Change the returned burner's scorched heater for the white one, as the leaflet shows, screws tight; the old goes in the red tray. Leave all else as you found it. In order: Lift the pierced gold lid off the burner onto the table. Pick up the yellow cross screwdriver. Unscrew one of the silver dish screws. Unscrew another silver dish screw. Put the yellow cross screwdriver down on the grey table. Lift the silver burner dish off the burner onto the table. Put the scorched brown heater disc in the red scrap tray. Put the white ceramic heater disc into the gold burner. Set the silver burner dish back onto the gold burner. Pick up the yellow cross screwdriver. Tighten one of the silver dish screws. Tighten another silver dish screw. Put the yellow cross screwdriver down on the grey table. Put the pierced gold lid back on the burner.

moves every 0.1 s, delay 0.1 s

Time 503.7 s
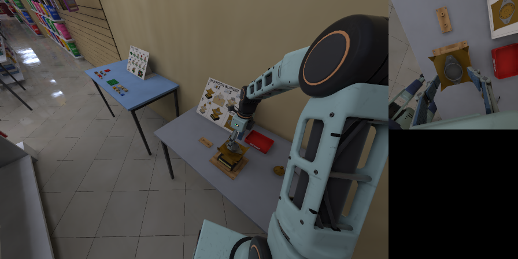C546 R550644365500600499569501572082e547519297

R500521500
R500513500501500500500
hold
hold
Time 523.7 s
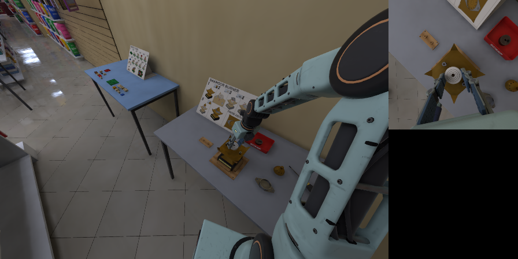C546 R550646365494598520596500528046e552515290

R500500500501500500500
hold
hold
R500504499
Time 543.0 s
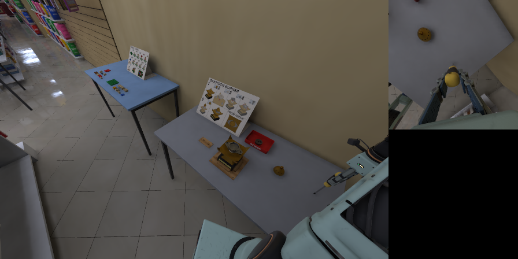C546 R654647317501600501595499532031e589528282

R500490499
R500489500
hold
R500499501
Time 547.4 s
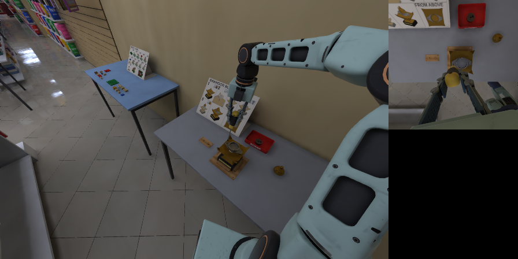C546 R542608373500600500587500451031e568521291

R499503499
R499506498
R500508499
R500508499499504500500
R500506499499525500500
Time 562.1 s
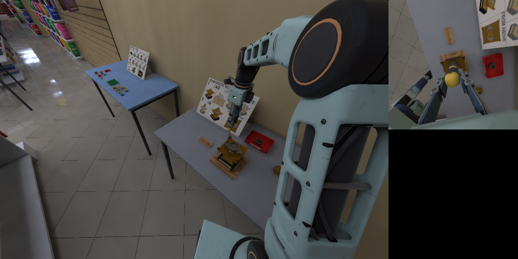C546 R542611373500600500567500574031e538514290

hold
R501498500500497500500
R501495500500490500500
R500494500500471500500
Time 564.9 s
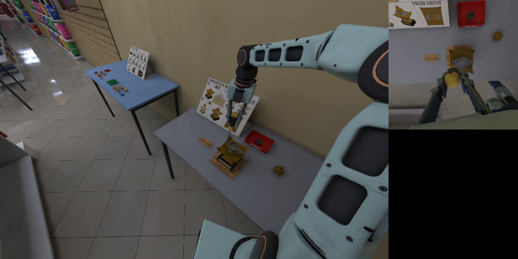C546 R542610373500600500587500451031e565519291

R500499500500500500500
hold
R500500500
R500504499
R500508499500504499500
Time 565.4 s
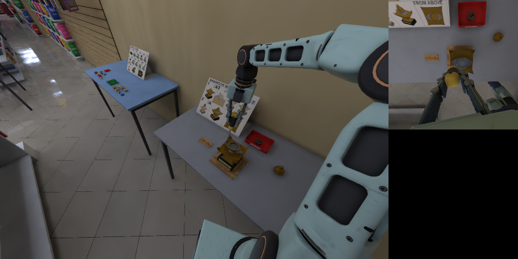C546 R542610373500600500587500451031e565520291

R500506500500525499500
R499503499500547500500
R499503500500558500500
R499503500500560500500e488496500
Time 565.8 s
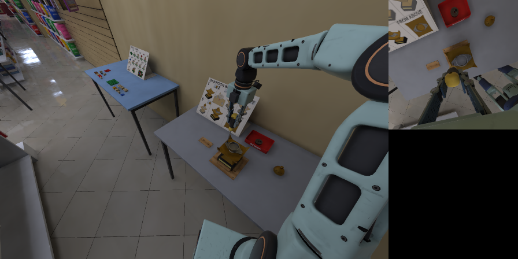C546 R542611373500600500546500411031e560518290

R498503500499560500500
R499503501500560500500
R499503500500560500500
R499503501500560500500
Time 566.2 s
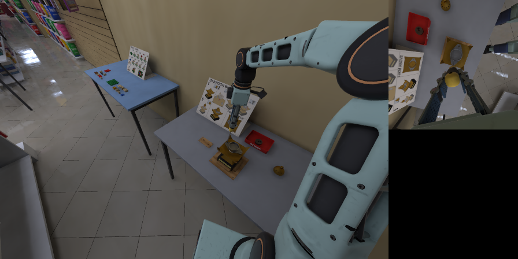C546 R542611373501600500460500408031e555516291

R499503501500561500500
R499503501500560500500
R499503501501561500500
R499503501501560500500
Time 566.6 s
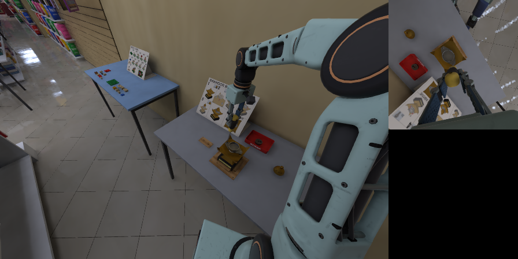C546 R541611373501600499403500475031e549515291

R500503501501560500500
R500503501501560500500
R500503501501561500500
R500503501501561500500
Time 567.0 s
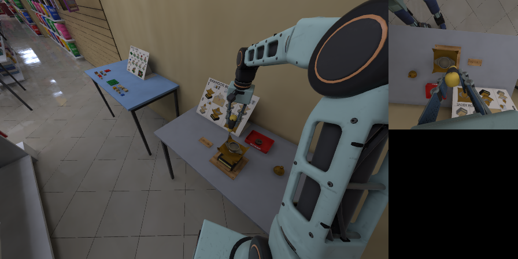C546 R542611373500600499420500560031e544515291

R500503501501561499500
R500503501501561499500
R500503501501561499500e494500500
R500503500501561499500
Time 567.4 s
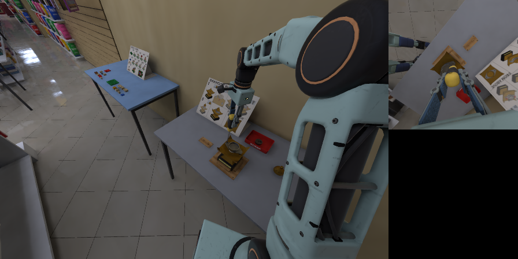C546 R542611373500600499497501600031e541514291

R501503500501560500500
R500503500500556499500
R500503500500536499500
R500503500500513499500
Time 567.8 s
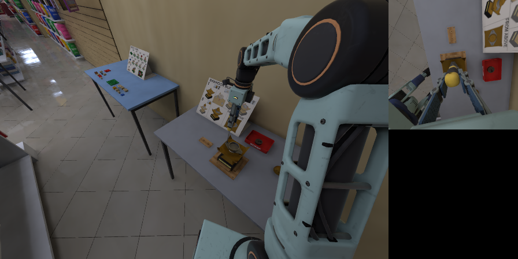C546 R541611373500600500566500575031e537514290

hold
R500503500500500500500
R500502500500499500500
R500498500500497500500
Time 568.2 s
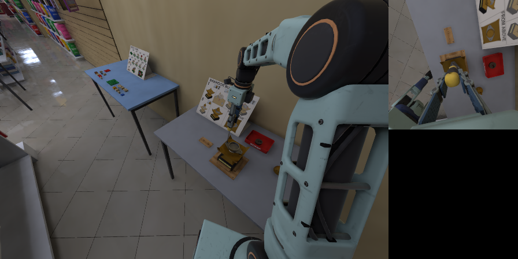C546 R542611373500600500567500574031e537514290

R500495500500491500500
R500494500500471500500
R500496500500451500500
R500498501500443500500
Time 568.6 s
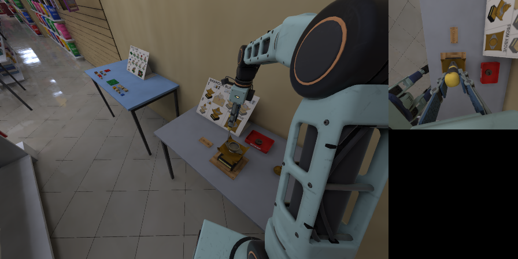C546 R542610373500600500532500595031e539514289

R500499501500442501500
R499500501499441501500
R500500500500441500500
R500500500500441500500
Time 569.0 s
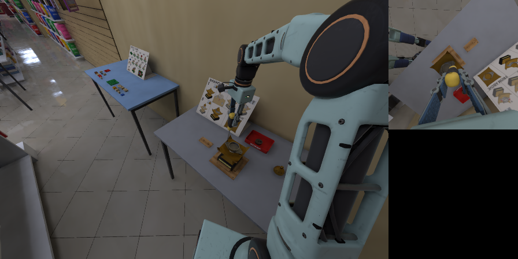C546 R541610373500600500447500585031e543514289

R500500499500441501500
R499500500499441501500
R500500500500441500500
R500500500500440500500
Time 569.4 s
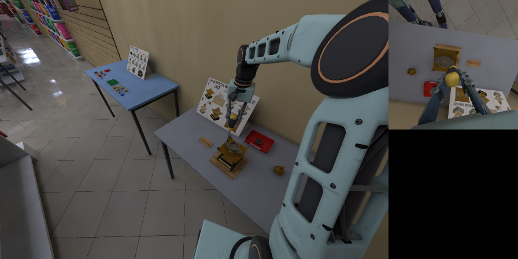C546 R541610373500600500401500513031e547514289

R500500499500440501500
R500500500499441501500
R500500500500441500500
R500500499500442500500e514502500
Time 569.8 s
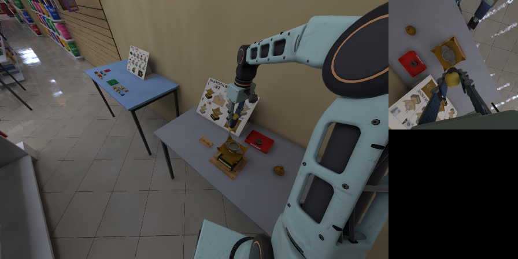C546 R541610373500600500428500431031e551515290

R500500499500441500500
R501500500500441501500
R500500499500441501500
R500500499500440500500
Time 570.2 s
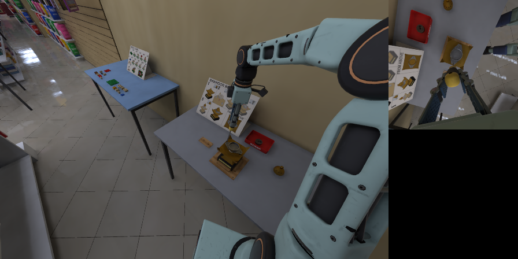C546 R542610373500600500507500400031e557516290

R500500499500440500500
R500500500500441500500
R501500500500445501500
R501500500500465501500
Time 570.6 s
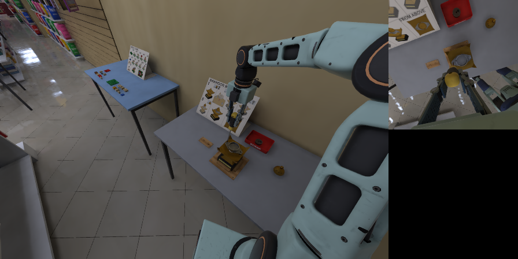C546 R542610373500600500585500447031e563519290

R500500500500487500500
hold
hold
R500504500
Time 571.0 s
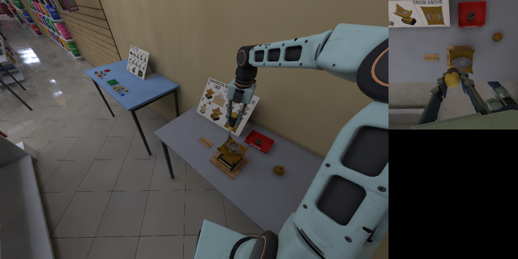C546 R542610372500600500587500451031e564519290

R500508500500504500500
R500506500500525500500
R499503499500547500500
R499503500500558500500
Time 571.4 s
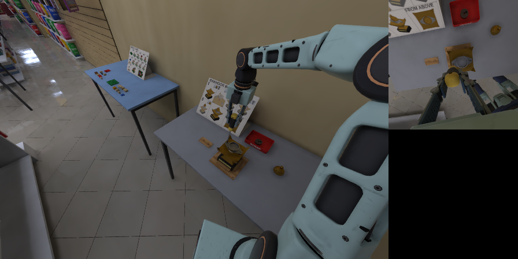C546 R542612373500600500565500424031e561518291

R498502500499560500500
R499502501499561500500
R499502501500561500500
R499503500500561500500e491498500
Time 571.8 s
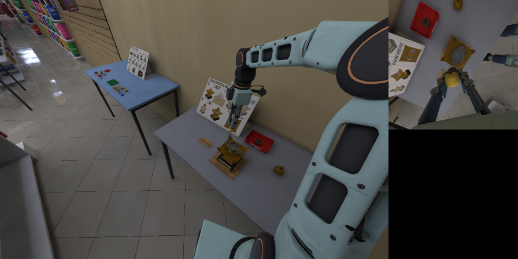C546 R541612373501600500480500402031e554516290

R499503501500560500500
R499503501500561501500
R499503501500560500500
R499503501501561500500
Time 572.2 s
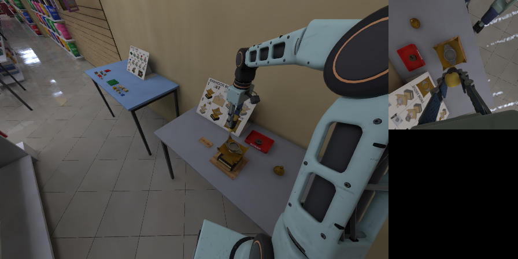C546 R541612373501600500411500454031e550515291

R500503501501561500500
R500503501501560500500
R500503501500560500500
R500503501501561500500
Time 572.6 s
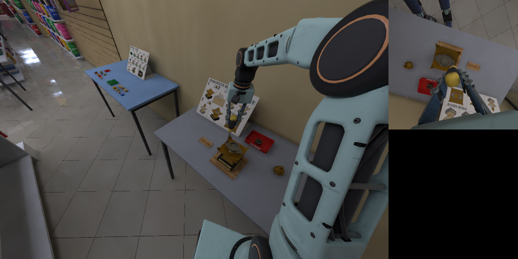C546 R542612373500600499409501541031e545515291

R500503500501561500500
R500503500501560500500
R500503500501561500500
R500503500500560500500
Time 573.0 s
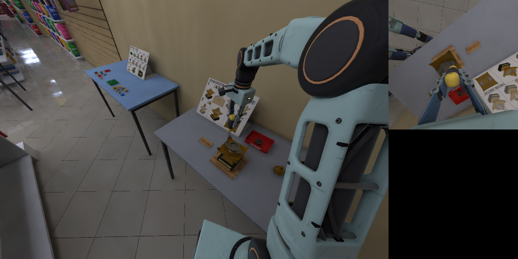C546 R542612373500600500486500599031e541514291

R499503500500561500500
R499503500500560499500
R499503500501556499500
R499503500500536500500
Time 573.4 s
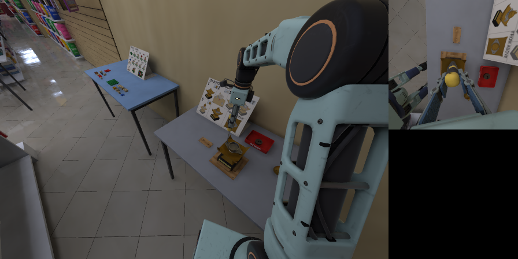C546 R542612373500600500558500582031e536514291

R500503500500514500500
hold
hold
R500503500500493500500
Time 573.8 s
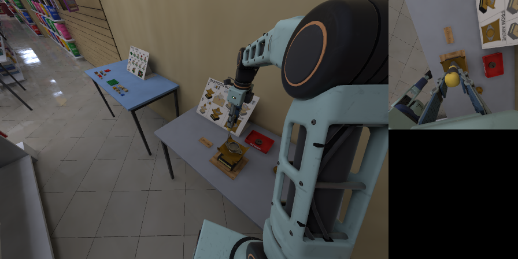C546 R542612373500600500567500575031e536514291

R500502501500487500500
R500498500500490501500
R500495500500493501500
R500493500500475500500
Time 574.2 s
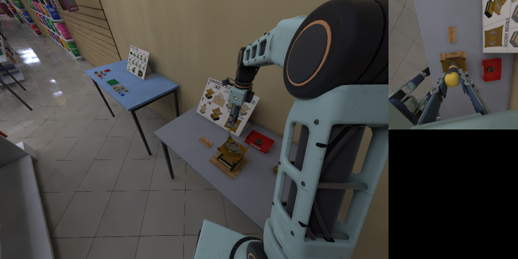C546 R541611373500600500556500583031e536514290

R500495501500454500500
R501498502500444501500e513500500
R501500501500442501500
R501500500500442501500
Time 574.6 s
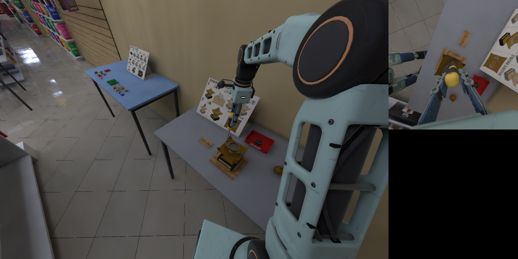C546 R542610373500600500483500598031e541514290

R499500500500442500500
R499500501500442500500
R499501501500442500500
R499500500500442501500
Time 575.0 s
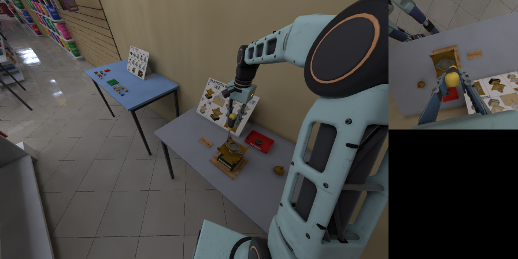C546 R541610374500600500413500550031e544514290

R500500499499442501500
R500500499499442500500
R499500500500441500500
R499500499500441501500
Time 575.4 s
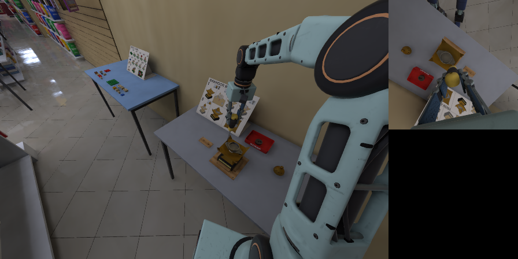C546 R541610373500600500406500466031e548515290

R500500499500441501500
R500500499500442500500
R499500499500441500500
R500500499500441500500e515504500
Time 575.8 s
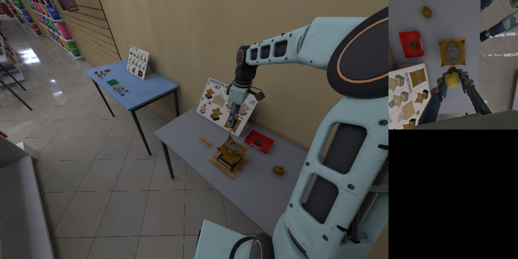C546 R541610373500600500477500403031e553515290

R501500499500441501500
R501500499500442501500
R500500499500442500500
R500500499500442500500
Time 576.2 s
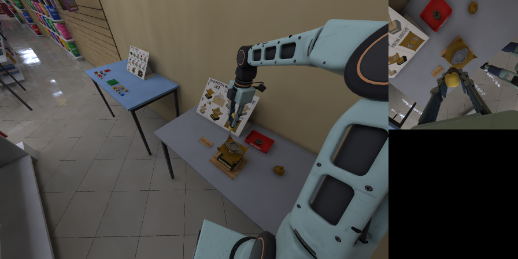C546 R541610372500600500551500414031e559517290

R501500499500446500500
R501500500500466500500
hold
hold
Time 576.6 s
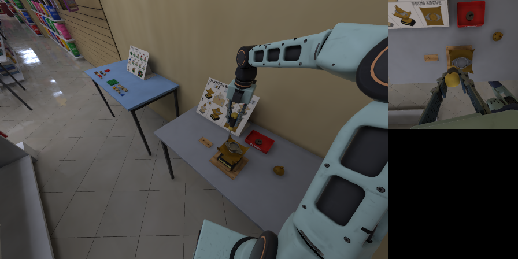C546 R542610372500600500587500451031e563518290

R500500500500500500500
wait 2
R499500499
R499501499
R499504500
